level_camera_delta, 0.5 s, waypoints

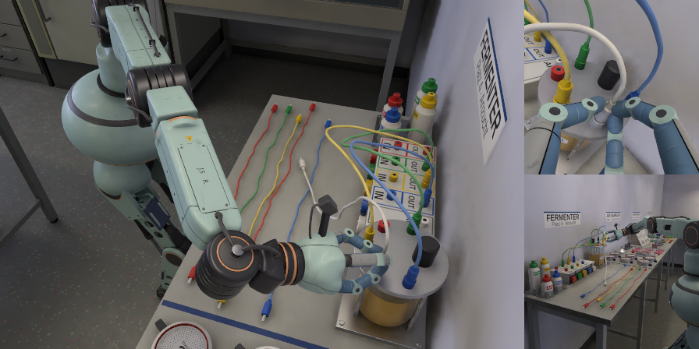R 179 551 381, 92 32 24, 23 6 -97, 5, tips 0 -16 146, 7 4 142, -3 7 142. Base. Camera 756, -1 69 72, 100 1 0

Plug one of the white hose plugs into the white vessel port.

R500500500500500500495t500507495i498499498m500497497 B500500500
